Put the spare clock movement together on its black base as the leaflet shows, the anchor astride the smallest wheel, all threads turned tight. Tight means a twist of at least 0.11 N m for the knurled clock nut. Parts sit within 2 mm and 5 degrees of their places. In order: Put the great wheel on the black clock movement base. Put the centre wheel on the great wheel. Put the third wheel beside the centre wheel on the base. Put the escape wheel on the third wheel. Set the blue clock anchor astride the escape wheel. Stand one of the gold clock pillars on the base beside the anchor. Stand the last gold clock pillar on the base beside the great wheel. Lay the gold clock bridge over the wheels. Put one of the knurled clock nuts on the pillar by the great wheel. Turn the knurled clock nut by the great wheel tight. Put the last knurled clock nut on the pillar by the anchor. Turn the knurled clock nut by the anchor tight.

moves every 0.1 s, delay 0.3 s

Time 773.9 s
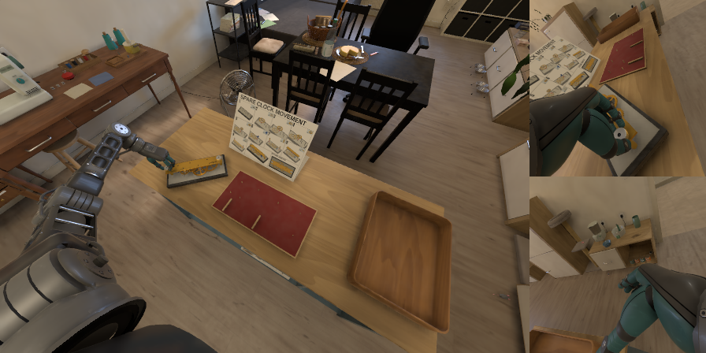C559 R626623171525557578582529451096t515488623i521606624m504606625r487607622e513615109 L382672371501600500400501505021t520471625i524435625m504435625r489457555e377607291 E536559

Lm501501500r500501505
Lr500500503
Lr500500502
hold
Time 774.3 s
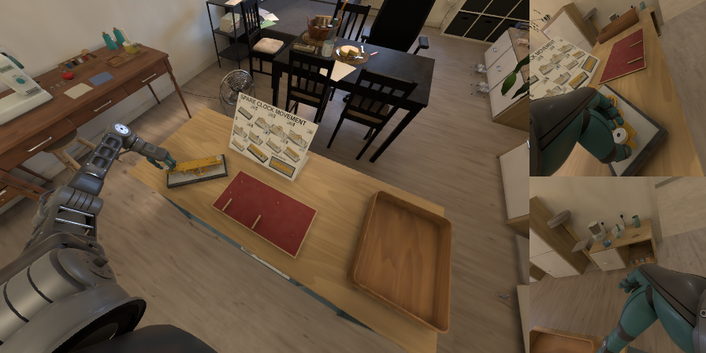C559 R626623171525557578582529451096t515488623i521606624m504606625r487607622e513615109 L382673370501600500400501505034t516478625i524429625m506429625r490460563e377607292 E536559

hold
L500493500t499506500i500493500m500493500
L500484500501500500500
L499473499503500500500
L500466496506500500500
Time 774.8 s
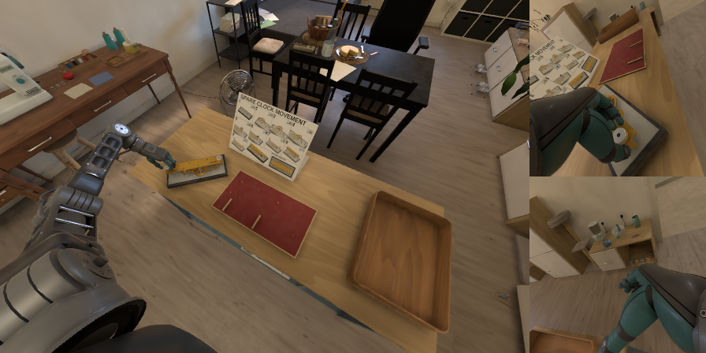C559 R626623171525557578582529451096t515488623i521606624m504606625r487607622e513615109 L382672371501600500400501505034t516478625i524429625m506429625r490460566e377607292 E536559

L504463487509500499500
L508465478511500499500
L511477469511499499500
L512490466510499499500
